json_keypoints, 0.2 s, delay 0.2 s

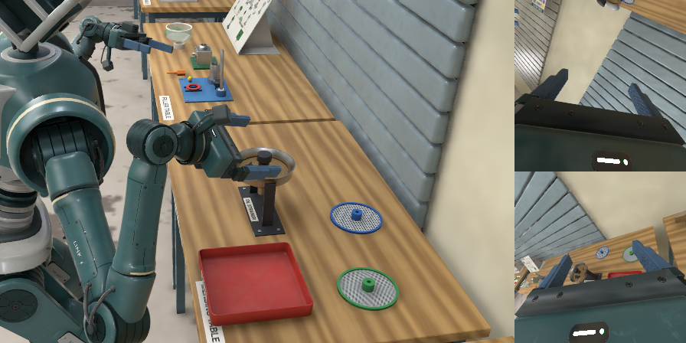R 356 -365 430, 94 20 -29, 9 -93 -35, 110. L 377 344 351, 67 -74 -7, 70 66 -29, 110. Base. Camera -44 -1212 941, 37 77 -52, 92 -40 6
{"right": {"points": [244.2, -389.0, 464.6, 350.4, -304.2, 452.3, 362.3, -425.4, 406.9]}, "left": {"points": [296.8, 432.6, 359.5, 422.4, 386.7, 332.3, 332.0, 301.1, 369.8]}, "base": [0.0, 0.0, 0.000]}

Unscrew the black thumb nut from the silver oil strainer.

{"right": {"points": [243.9, -387.7, 465.1, 350.2, -303.0, 452.7, 362.1, -424.3, 407.5]}, "left": {"points": [296.4, 433.7, 359.1, 422.1, 387.9, 332.0, 331.7, 302.3, 369.6]}, "base": [17.5, -27.2, -0.030]}
